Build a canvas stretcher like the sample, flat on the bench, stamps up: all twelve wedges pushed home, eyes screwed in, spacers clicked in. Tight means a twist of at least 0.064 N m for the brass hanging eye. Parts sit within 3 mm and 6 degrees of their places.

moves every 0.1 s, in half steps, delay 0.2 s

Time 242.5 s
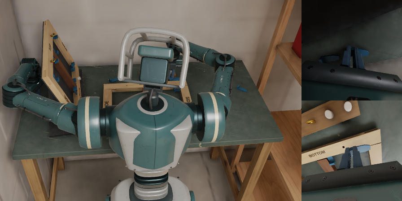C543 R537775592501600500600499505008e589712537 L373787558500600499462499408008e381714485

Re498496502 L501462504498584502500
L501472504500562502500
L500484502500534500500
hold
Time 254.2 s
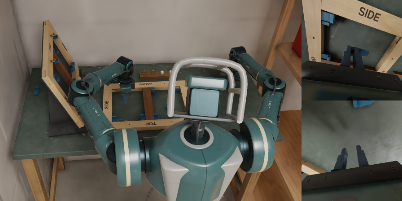C543 R613776576501600500590499456026e634714503 L484776548499600499486501599008e446707483

B527478493
B520484495
B512491497
hold
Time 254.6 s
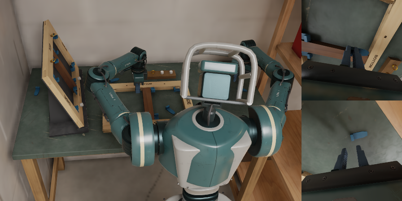C543 R625776589500600500589499454026e646714518 L496776564499600499488501599008e458707502

hold
hold
hold
hold
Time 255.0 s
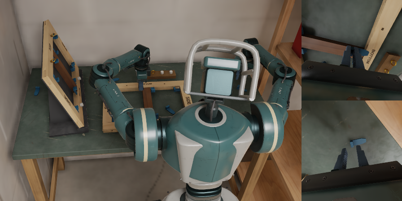C543 R630776593500600500589499453026e648714520 L500776569499600499489501599008e460707506

hold
R500516500 L498518500
R500534502 L496538501
R499538504 L496542501
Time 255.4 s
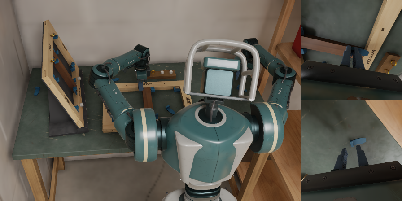C543 R629776593501600500589499454026e648714520 L500775569499600499489501599008e460707506

R500534502 L498534502
R498520500 L498530500
L500528500
R500500500 L500526500
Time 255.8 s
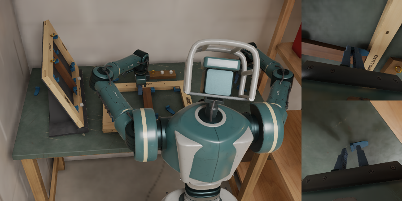C543 R629783593500600499589499453026e647718521 L499783569499600499489501599008e461711507

L500524500
L500514500
hold
hold
